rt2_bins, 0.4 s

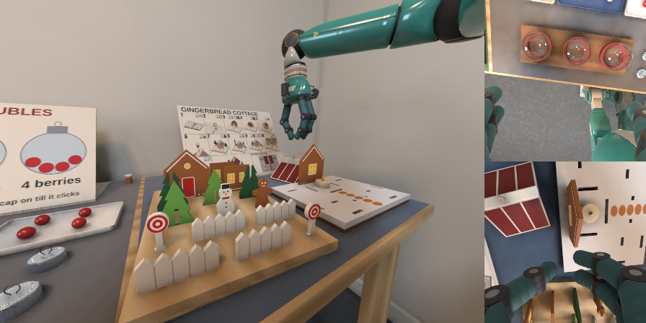R 468 -442 165, -8 1 -100, -99 12 8, 17, tips 0 -17 145, 12 16 146, -12 16 146. L 355 323 297, 0 0 -100, 0 -100 0, 126, tips 0 75 145, 12 -74 147, -12 -74 147. Base. Head -34 10. Camera 167 -52 168, 81 -55 -18, -56 -83 0

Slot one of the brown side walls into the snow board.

0 165 188 116 129 126 123 221 128 128 128 128 128 128 128 128 128 128 128 128 128 128 128 0 128 128 128 128 128 128 128 128 128 128 128 128 128 128
